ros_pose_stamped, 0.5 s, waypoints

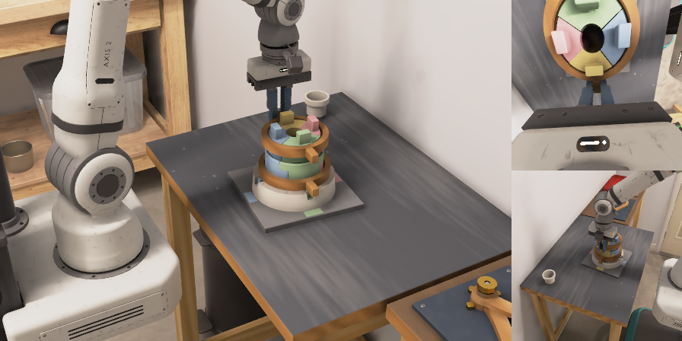R 451 75 130, 0 -1 -100, -100 10 0, 13. Camera -164 -1023 832, 38 74 -55, 89 -46 -1
pose: {position: {x: 0.4506, y: 0.0751, z: 0.1305}, orientation: {x: 0.671, y: -0.741, z: 0.003, w: 0.004}}
gripper: {position: 0.0129}

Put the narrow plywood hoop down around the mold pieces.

pose: {position: {x: 0.4508, y: 0.0753, z: 0.1130}, orientation: {x: 0.671, y: -0.742, z: 0.004, w: 0.005}}
gripper: {position: 0.0000}
